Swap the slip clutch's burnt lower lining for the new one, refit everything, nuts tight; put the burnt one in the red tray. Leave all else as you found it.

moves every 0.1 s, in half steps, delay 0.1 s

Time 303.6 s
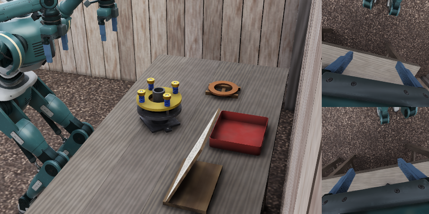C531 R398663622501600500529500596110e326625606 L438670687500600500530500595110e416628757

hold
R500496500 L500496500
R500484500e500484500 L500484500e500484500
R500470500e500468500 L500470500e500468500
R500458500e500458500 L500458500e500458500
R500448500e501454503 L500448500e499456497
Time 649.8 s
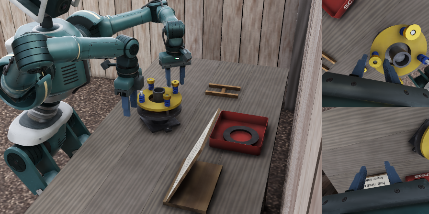C531 R472676538500600500532500595046e421602486 L508690607500600500408499462041e493641681

L500500500500386500500
L500500500500386500500e498488499
L500500500500384500500
L500500500500386500500
L500500500500386500500
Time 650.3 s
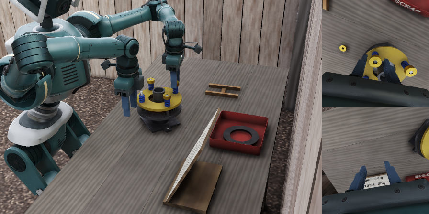C531 R472676538500600500532500595046e421602486 L508690607500600500488500401041e493639681

L500500500500386500500
L498500499500384500500
L498500499499386502500e498488499
L500500500499386502500
L502500501500394500481
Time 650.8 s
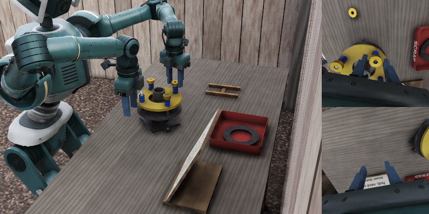C531 R472676538500600500532500595046e421602486 L508690607500600499580500441041e493638681

L502500501500432500500
hold
L500500500500496500500
hold
hold
L500500500500508500493
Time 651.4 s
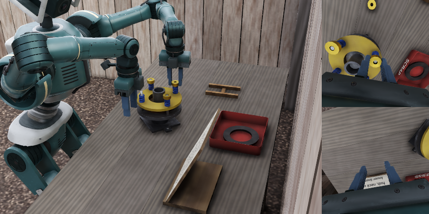C531 R472676538500600500532500595046e421602486 L508690607500600499597500478027e492637681

L500500500500548500504
L500500500500590500500
L500500500500610500500e501502498
L500500500500614500500
L500500500501614498500
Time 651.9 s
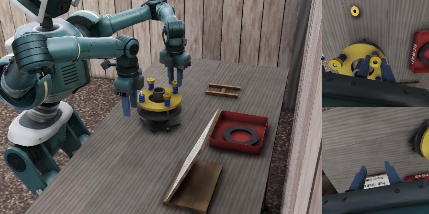C531 R472676538500600500532500595046e421602486 L508690607500600499572500430027e492638681

L500500500501614498500
L500500500500616500500
L500500500500614500500
L500500500500614500500e500500500
L500500500498614499500
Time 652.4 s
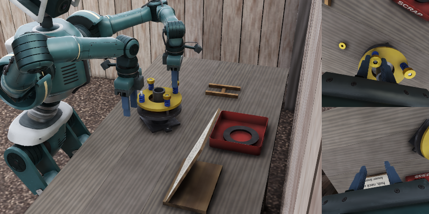C531 R472676538500600500532500595046e421602486 L508690607499600500475500403027e493640681

L500500500498614499500
L500500500500616500500
L498500499500614500500
L498500499498614499500e499500502
L498500499500614500500
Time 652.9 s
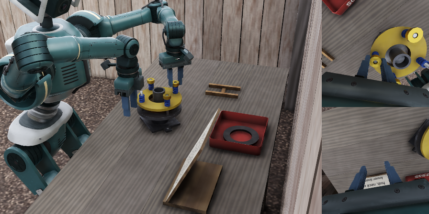C531 R472676538500600500532500595046e421602486 L508690607500600500403500475027e493642681

L498500499500614500500
L498500499498614499500
L498500499500616500500
L498500499500616500500
L498500499500614500500e500500500
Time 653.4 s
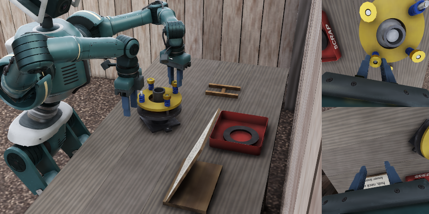C531 R472676538500600500532500595046e421602486 L508690607500600500430500572027e493643680

L498500499500614500500
L498500499500616500500
L498500499500614500500
L498500499500614500500
L498500499500614500500e500498500
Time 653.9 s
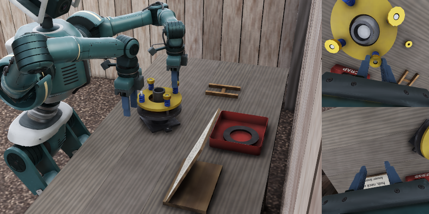C531 R472676538500600500532500595046e420603486 L508690607500600500528500596027e494644680

L498500499500606500500
L498500499500568500500
hold
hold
hold
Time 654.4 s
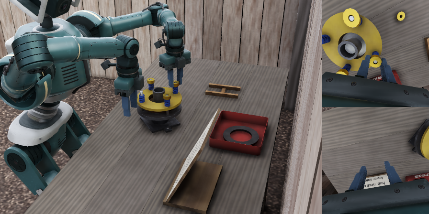C531 R472676538500600500532500595046e421602486 L508690607500600500585500553027e494645680

L498500499500500500514
hold
L500500500
hold
L502500501500474500500
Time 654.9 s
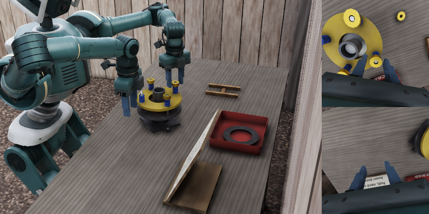C531 R472676538500600500532500595046e421602486 L508690607500600500585500553041e494645680

L500500500500430500500
L500500500500398500500
L500500500500386500500
L500500500500386500500e499494502
L500500500500386500500
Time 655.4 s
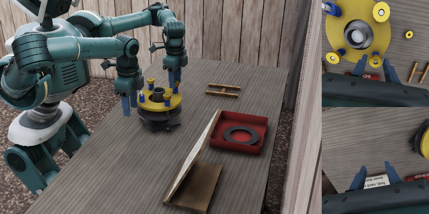C531 R472676538500600500532500595046e421602486 L508690607500600500535500594041e494645680

L500500500498386499500
L500500500498386499500e498494503
L500500500500386500500
L500500500499384502500
L500500500499386502500e498494503
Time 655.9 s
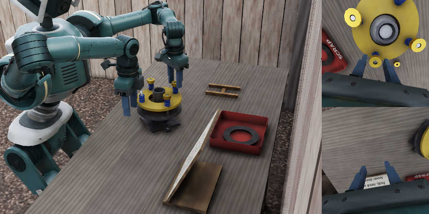C531 R472676538500600500532500595046e421602486 L508690607500600500428500569041e493643680

L500500500500386500500
L500498500500386500500
L500500500500386500500
L500500500500386500500e498490503
L500500500500386500500
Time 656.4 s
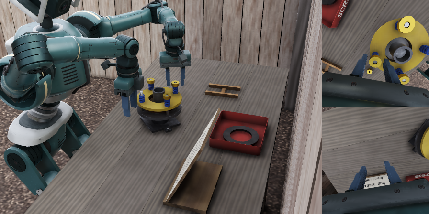C531 R472676538500600500532500595046e421603486 L508690607500600500404500471041e493641681

L500498500500386500500
L500500500500386500500
L500500500500386500500e499490497
L500500500500386500500
L500500500500386500500
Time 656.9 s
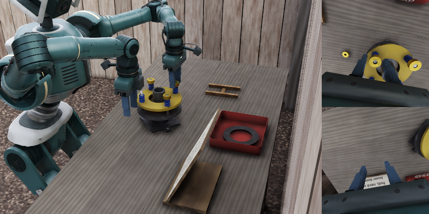C531 R472676538500600500532500595046e421603486 L508690607500600500467500406041e493640681

L500502500499386502500
L500500500499386502500
L500500500500384500500e498488499
L500500500500386500500
L500500500500386500500
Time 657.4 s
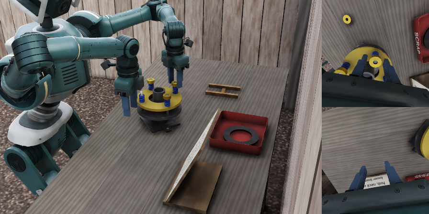C531 R472676538500600500532500595046e421603486 L508690607500600499566500425041e493638681

L500500500500410500481
L500500500500456500500
hold
hold
hold
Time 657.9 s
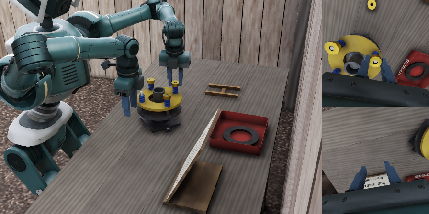C531 R472676538500600500532500595046e421603486 L508690607500600499598500478028e492637681

hold
L500500500500526500493
L500500500500570500504
L500500500500602500500e501502498
L500500500500612500500
L500500500500614500500
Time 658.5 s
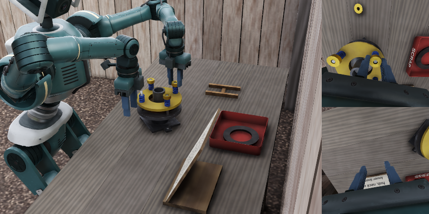C531 R472676538500600500532500595046e421602486 L508690607500600499579500438027e492638681

L500500500500616500500
L500500500500614500500
L500500500501614498500e500500500
L500500500501614498500
L501500498500614500500
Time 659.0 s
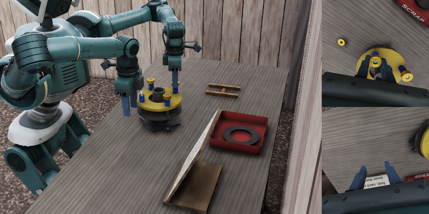C531 R472676538500600500532500595046e421602486 L508690607500600500485499401027e493640681

L501500498500616500500
L501500498500614500500
L501500498500616500500e501502498
L501500498498614499500
L499500497498614499500
